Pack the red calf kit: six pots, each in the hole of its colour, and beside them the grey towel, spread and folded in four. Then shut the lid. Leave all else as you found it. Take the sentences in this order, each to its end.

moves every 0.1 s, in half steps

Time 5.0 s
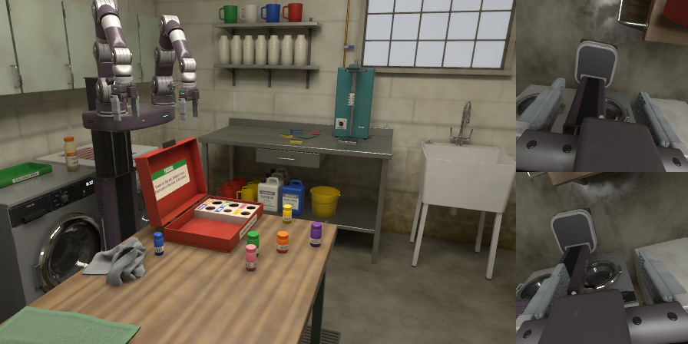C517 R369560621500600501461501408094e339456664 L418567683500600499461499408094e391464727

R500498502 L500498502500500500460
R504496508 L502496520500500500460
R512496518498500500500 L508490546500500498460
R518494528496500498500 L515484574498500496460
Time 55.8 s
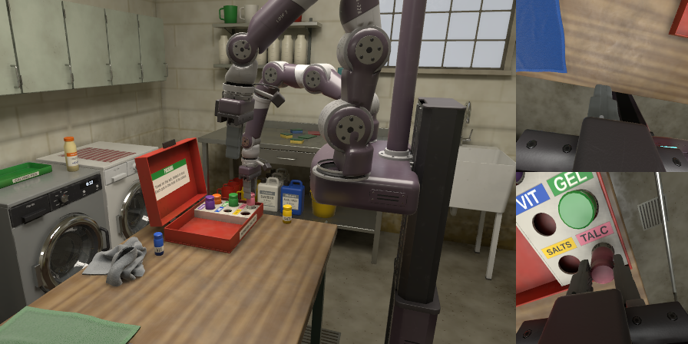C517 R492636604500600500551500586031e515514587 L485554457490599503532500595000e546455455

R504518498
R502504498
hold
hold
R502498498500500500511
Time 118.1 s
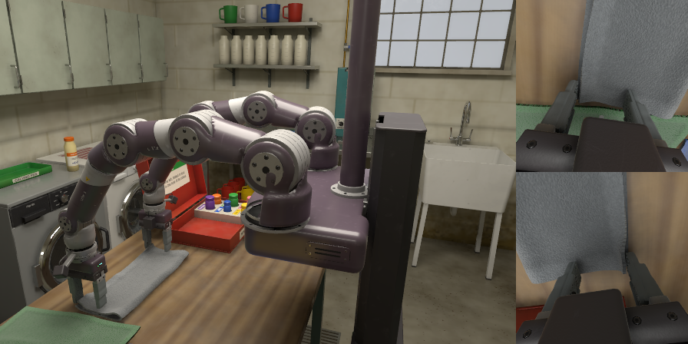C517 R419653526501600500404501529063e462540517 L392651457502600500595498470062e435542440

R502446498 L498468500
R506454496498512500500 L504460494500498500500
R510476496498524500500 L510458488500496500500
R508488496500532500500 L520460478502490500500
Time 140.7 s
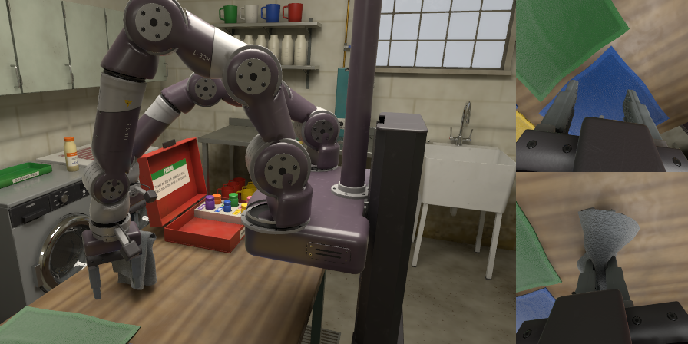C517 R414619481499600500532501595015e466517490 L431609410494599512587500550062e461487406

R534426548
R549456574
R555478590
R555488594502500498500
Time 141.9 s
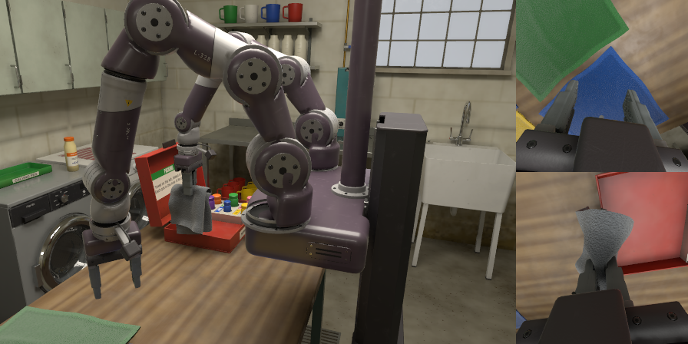C517 R446607539500600499532501595015e485494522 L431609410493599512587500550062e461488406

R555492592
R551492584
R543492568
R530494548
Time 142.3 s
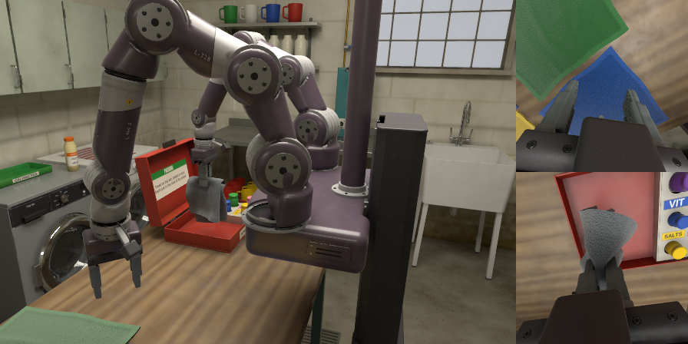C517 R455606555500600499532501595015e491493531 L431609410493599512587500550062e461488406

R516496524
hold
hold
hold
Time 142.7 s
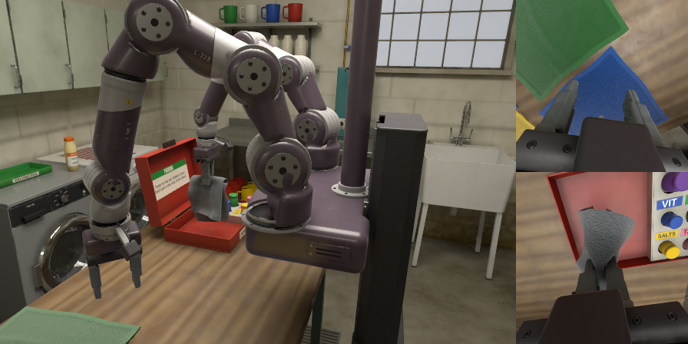C517 R456606557500600500532500595015e492493533 L431609410493599512587500550062e461488406

R504498500
hold
hold
R502498498
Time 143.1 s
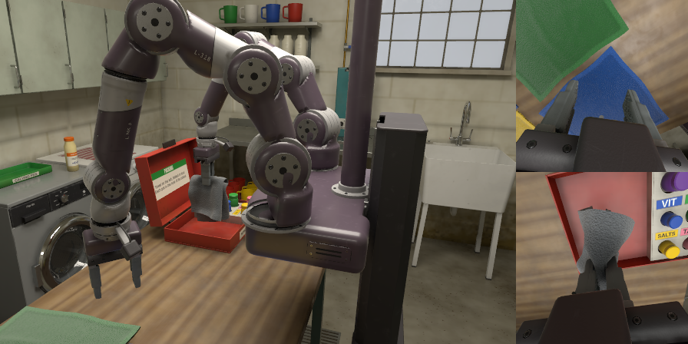C517 R456606557500600500532500595015e492493533 L431609410493599512587500550062e461488406

hold
hold
hold
hold
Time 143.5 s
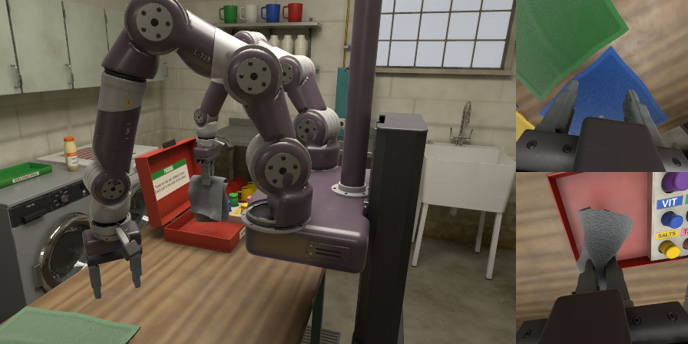C517 R456606557500600500532500595015e492493533 L431609410493599512587500550062e461488406

hold
hold
hold
hold
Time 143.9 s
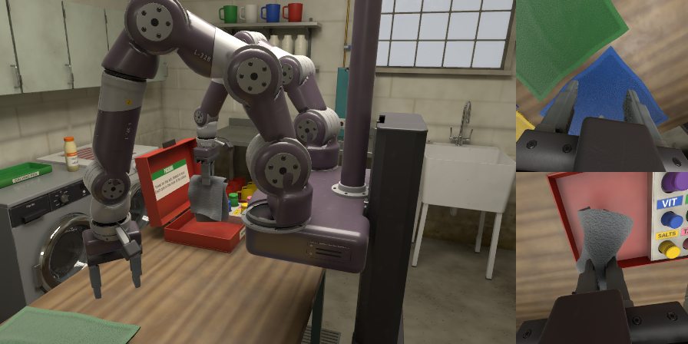C517 R456606557500600500532500595015e492493533 L431609410493599512587500550062e461488406

hold
hold
hold
hold
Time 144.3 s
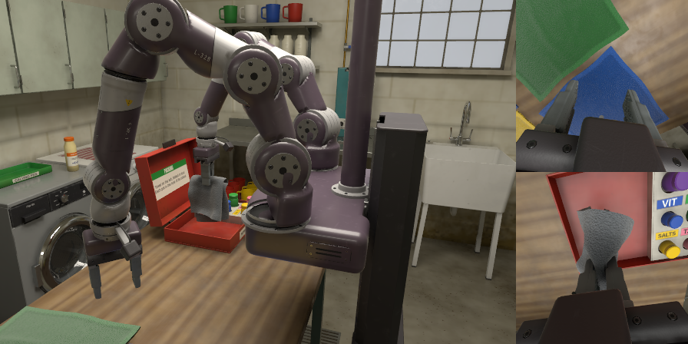C517 R456606557500600500532500595015e492493533 L431609410493599512587500550062e461488406

hold
hold
hold
hold
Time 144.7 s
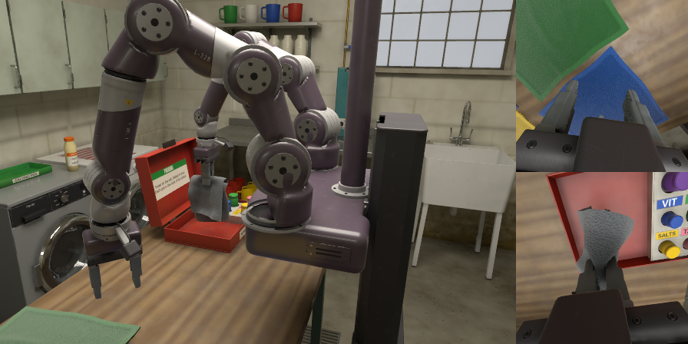C517 R456606557500600500532500595015e492493533 L431609410493599512587500550062e461488406

hold
hold
R494510474502500500500
R482522446
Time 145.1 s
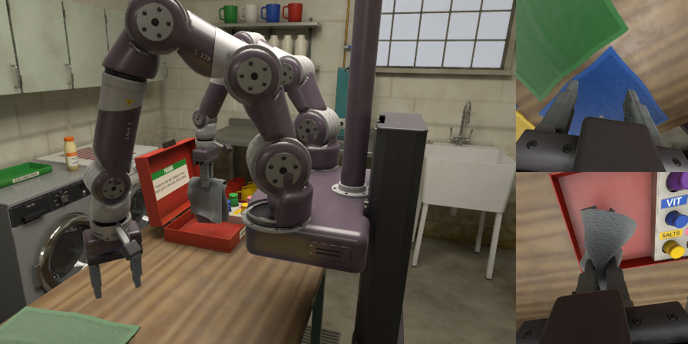C517 R455608553500600500532500595015e491493532 L431609410493599512587500550062e461488406

R473524424
R471526418
R480540440
R492552474e464534500 Le502500500
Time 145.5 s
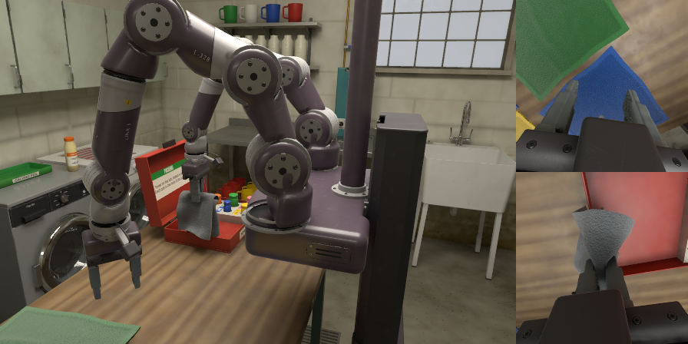C517 R449616539501600501532499595015e485497524 L431609410493599512587500550062e461488406

R506546518e482518506 Le494498500
R520532554
R527526568
R527524568
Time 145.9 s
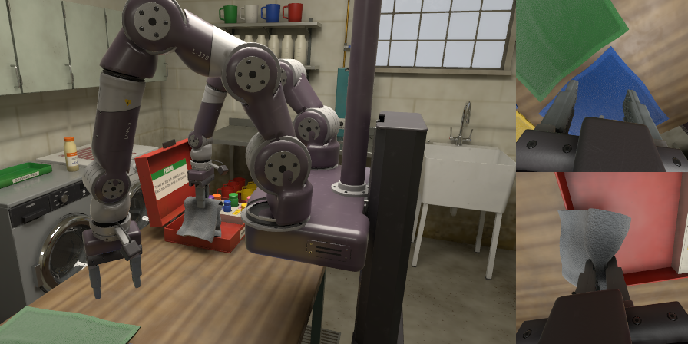C517 R453624549500600500532500595015e483503532 L431609410493599512587500550062e460487406

R525528566
R525534564
R520540560
R518546554
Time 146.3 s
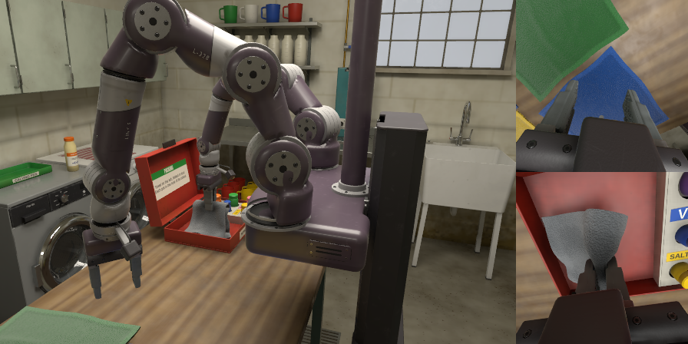C517 R457633563500600500532500595015e484511542 L431609410493599512587500550062e460487406

R516548546
R514546536
R512544526
R508544520
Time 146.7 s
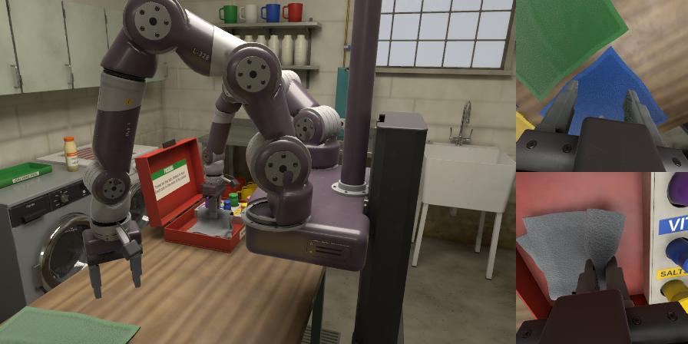C517 R460644570500600500532500595015e484521549 L431609410493599512587500550062e460487406

R506542516
R506538514
R504522508
hold
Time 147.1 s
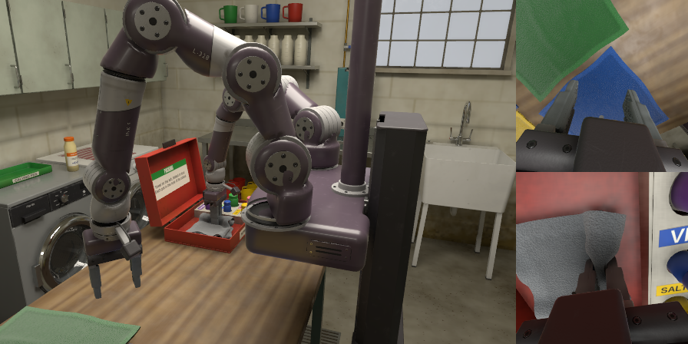C517 R461650573500600500532500595015e484529552 L431609410493599512587500550062e460487406

hold
R502502498
R502502498500498500535
hold
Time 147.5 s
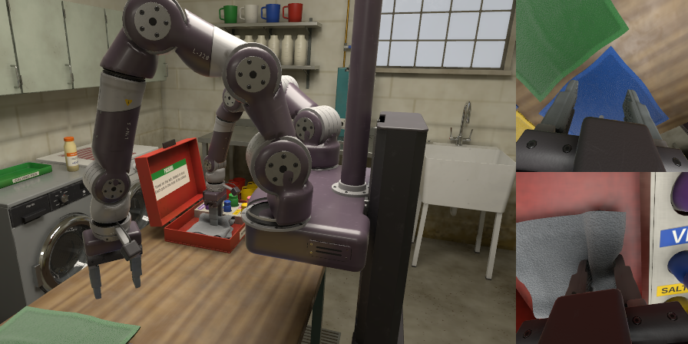C517 R461651572500600500531500595047e484529552 L431609410493599512587500550062e460487406

hold
hold
hold
hold
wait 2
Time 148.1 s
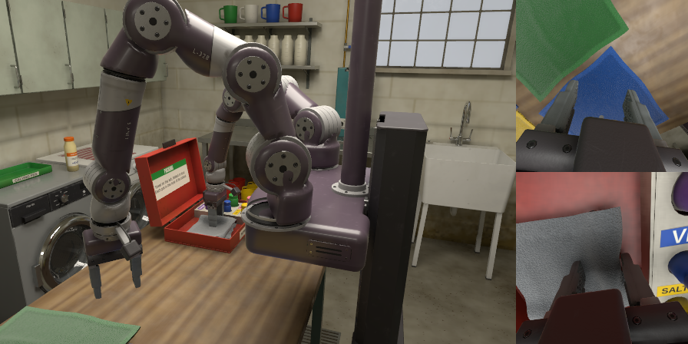C517 R461651572500600500531500595050e484529552 L431609410493599512587500550062e460487406

R502488500
R502460500
R504434498
R506424494
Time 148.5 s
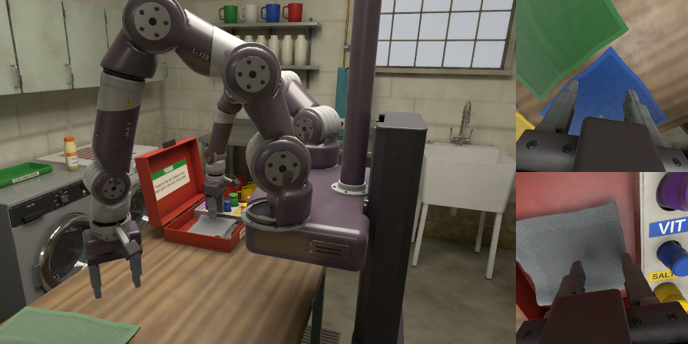C517 R461641573500600500531500595050e486522551 L431609410493599512587500550062e460487406

R510418490
R516408484
R522400480
R526396476
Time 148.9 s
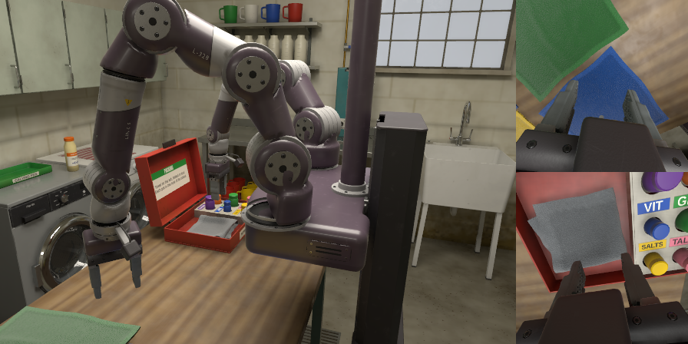C517 R464623570500600501531500595050e491505545 L431609410493599512587500550062e460487406

R528396476
R528398474
R526410476
R520426482
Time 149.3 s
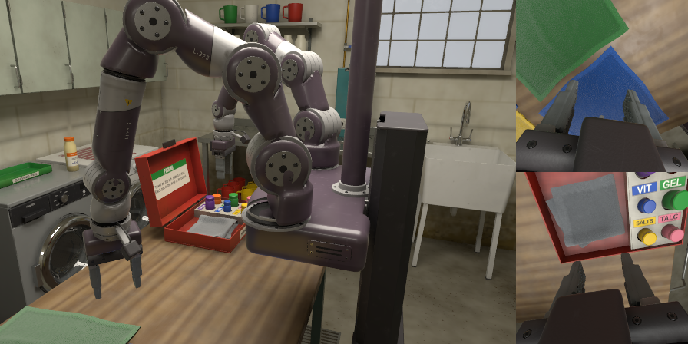C517 R469601565499600501531499595050e501487536 L431609410493599512587500550062e460487406

R514450488
R508476494
hold
hold
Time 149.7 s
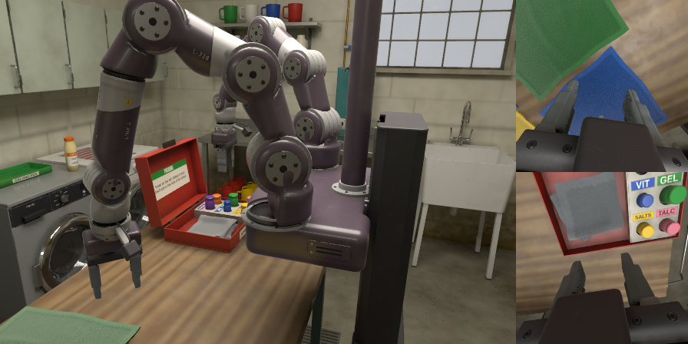C517 R470595564500600500531500595050e505483533 L431609410493599512587500550062e460487406

R502498500
hold
hold
R500498498
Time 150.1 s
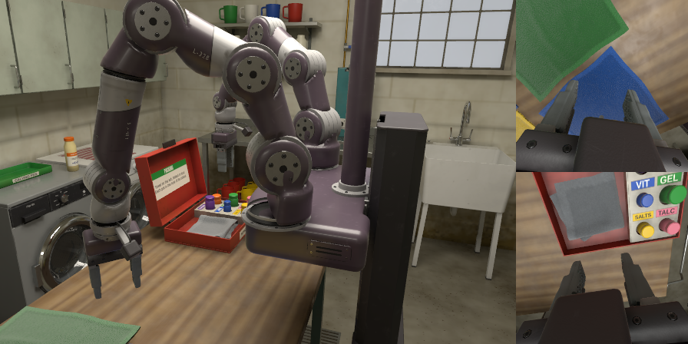C517 R470594564500600500531500595050e505483533 L431609410493599512587500550062e460487406

R500498498
hold
hold
R478486512504500508540
R452472526506500518540
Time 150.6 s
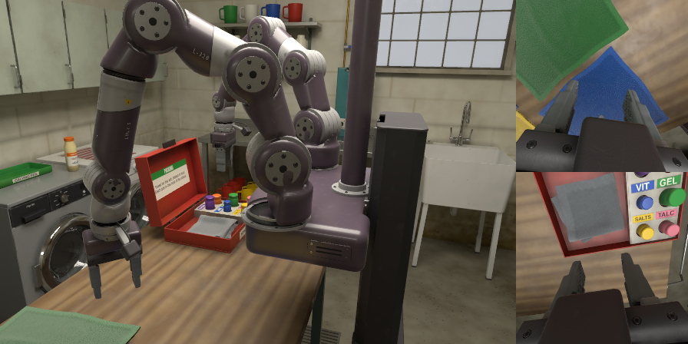C517 R468593565498600501531499595064e505483533 L431609410493599512587500550062e460487406

R434464539508500524530
R422458547510500528500
R414454549510500532500
R414452549510500532500
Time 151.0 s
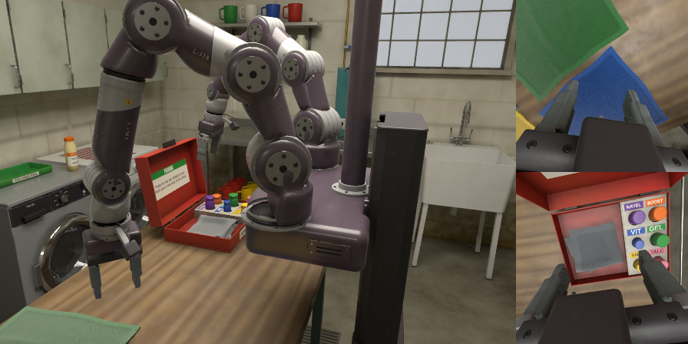C517 R451585574478597508532500595094e504483534 L431609410493599512587500550062e460487406

R414452551512500532500
R414450551512500534500
R418450549510500532500
R422452545510500530500
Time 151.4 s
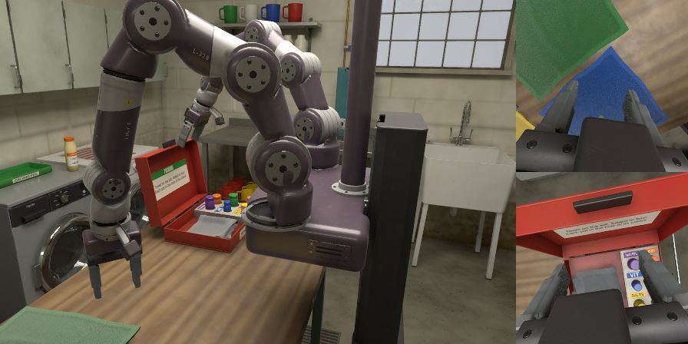C517 R432575585456589515532500595094e501486536 L431609410493599512587500550062e460487406

R436462537508500526500
R456472526506500518500
R480482512504500510500
R496492502
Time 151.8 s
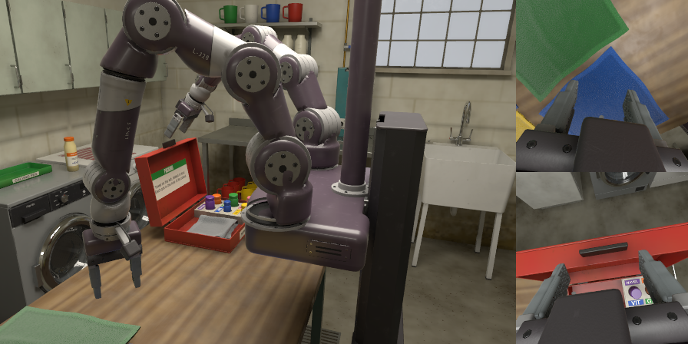C517 R421569591445581519532500595094e499488538 L431609410493599512587500550062e460487406

hold
hold
hold
hold
R502500500
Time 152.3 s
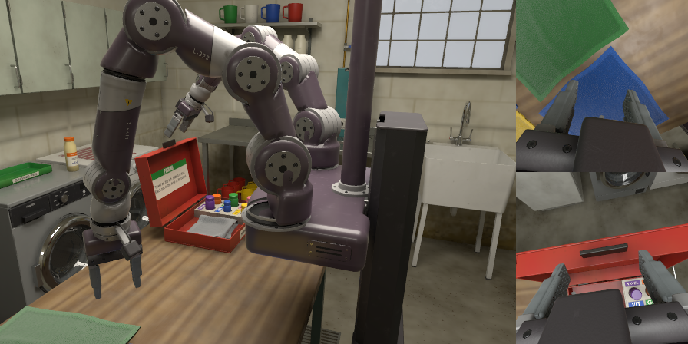C517 R421569591445581519532500595094e499488538 L431609410493599512587500550062e460487406

R502500500
hold
hold
R488512504
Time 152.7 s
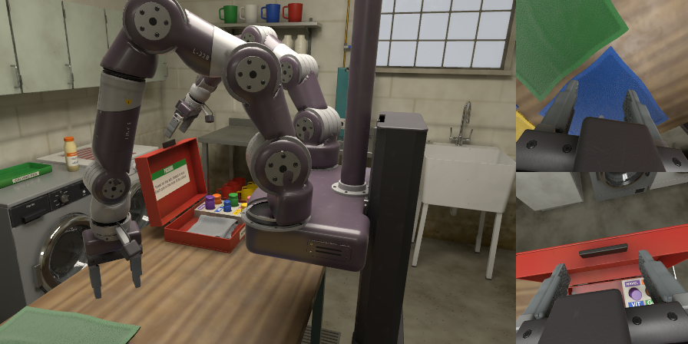C517 R420569592444581519532500595094e499489538 L431609410493599512587500550062e460487406

R474526510
R472530512500500502500
R474530510
R478528508
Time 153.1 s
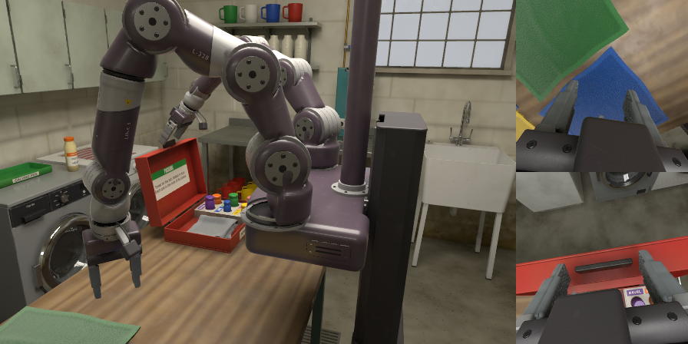C517 R414577594444581519532500595094e494495542 L431609410493599512587500550062e460487406

R484522506
R494512502
hold
R502498498
hold
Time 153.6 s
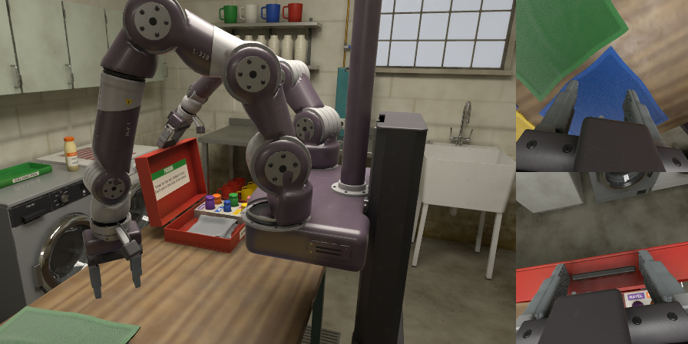C517 R412580595444581519532500595094e492499543 L431609410493599512587500550062e460487406

R502498498500500500493
hold
hold
R502498500500500500493
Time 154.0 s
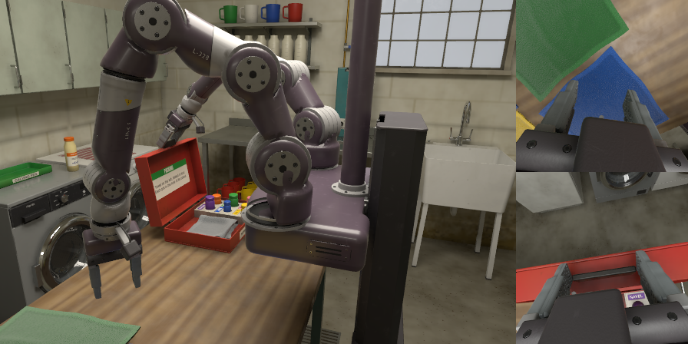C517 R412580595444581519532500595087e492499543 L431609410493599512587500550062e460487406

hold
R504498498500500500493
hold
hold
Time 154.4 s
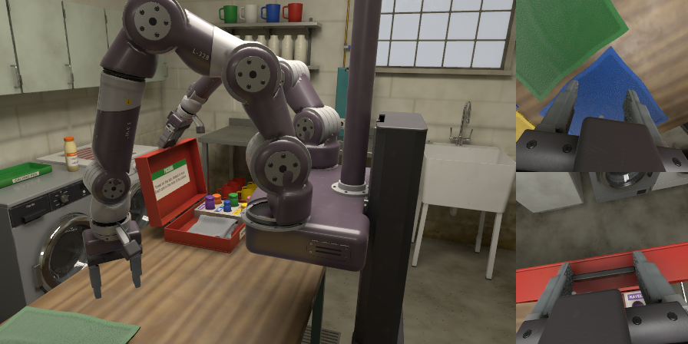C517 R412580595444581519532500595080e492499543 L431609410493599512587500550062e460487406

R502498498500500500504
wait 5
R534492488500500496500
R566488475498500490500
R592490467496498486500
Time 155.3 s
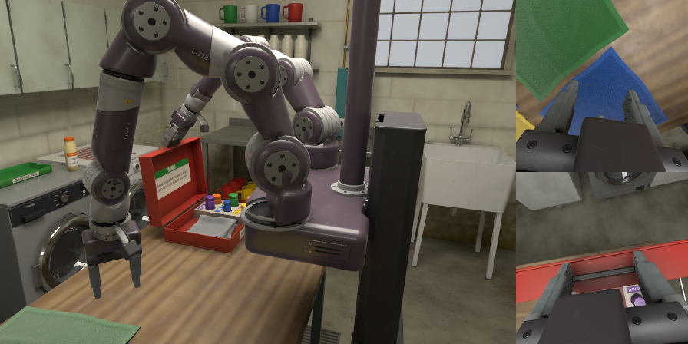C517 R419578593447582519534500594080e495494541 L431609410494599512587500550062e460487406

R604496461496496484500
R608506461496496482500
R608514461494496480500
R606524463494496480500
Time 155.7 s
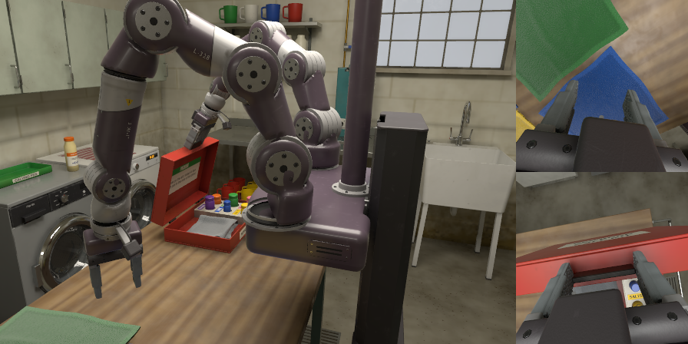C517 R442579585456588515532500595080e506485536 L431609410493599512587500550062e460487406

R604534463494498480500
R602544463494500480500
R598554465494498482500
R592562467494498482500
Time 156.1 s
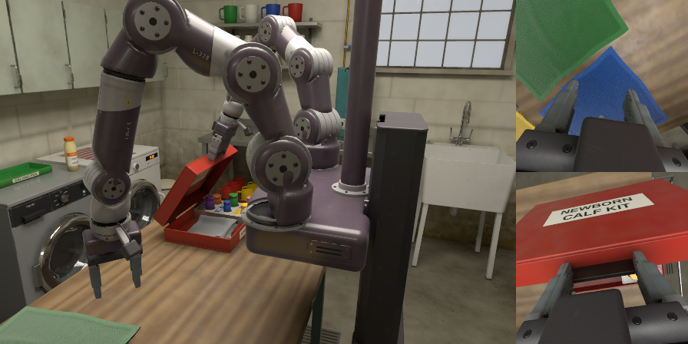C517 R463588578467594511532500595080e513482534 L431609410493599512587500550062e460487406

R584570471494498482500
R578580473494498480500
R570590477494498480500
R558598482494500480500
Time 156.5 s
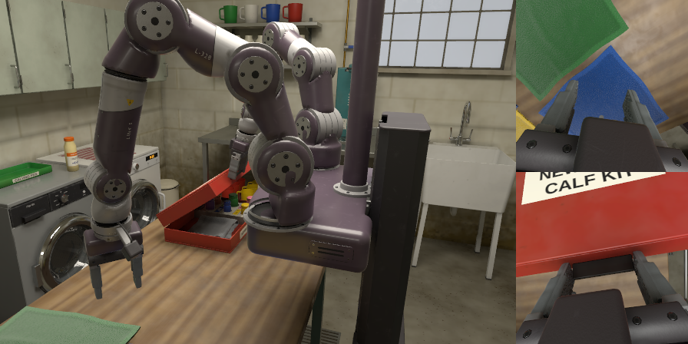C517 R481604572479597507532500595080e514487539 L431609410493599512587500550062e460487406

R546604486494500480500
R534608490494500482500
R524606494496498482500
R512590500496498486500
